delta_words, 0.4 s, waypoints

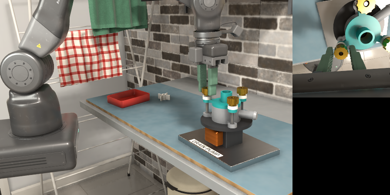R 148 240 836, 0 100 0, 42 0 -91, 33. Camera 408, -2 29 96, 100 6 0

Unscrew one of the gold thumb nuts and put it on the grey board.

R left 1 cw 51
